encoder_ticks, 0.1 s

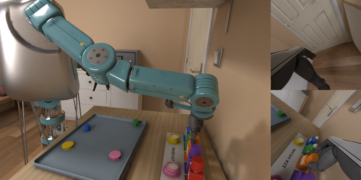R joints 43 47 -7 36 77 -75 -80, 487 -549 113, 0 0 -100, 77 64 0, 21, tips 15 22 125, 15 72 126, 6 44 74. L joints -25 52 -4 117 21 -44 35, 336 369 43, 0 0 -100, -100 0 0, 96, tips 15 12 123, 21 -106 124, 4 -106 125. Torso joints 382. Base. Camera 111 -915 419, 37 89 -28, 93 -38 2
2534,2588,1972,2458,2926,1193,1140,21,15,22,125,15,72,126,6,44,74,1768,2635,1998,3381,2286,1543,2445,96,15,12,123,21,-106,124,4,-106,125,382,0,0,2048

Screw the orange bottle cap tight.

2452,2602,1999,2569,2921,1243,1267,0,15,32,124,16,63,126,6,43,74,1768,2635,1998,3381,2286,1543,2445,96,15,12,123,21,-106,124,4,-106,125,382,0,0,2048
